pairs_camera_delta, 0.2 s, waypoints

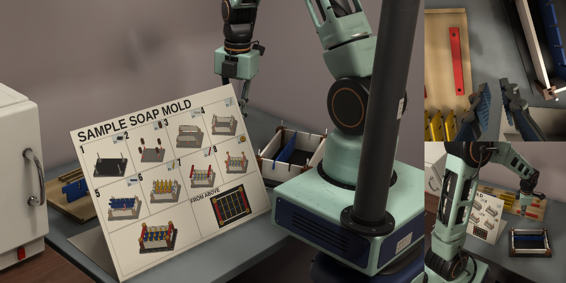R 56 -53 1664, -2 91 42, 89 21 -41, 18. Base. Camera 796, 3 -90 -43

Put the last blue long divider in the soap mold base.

position x=-60 y=+7 z=-21 rotation rx=+0.4 ry=+2.2 rz=+1.3 | base forward=+0 left=+0 turn_left=+0.0
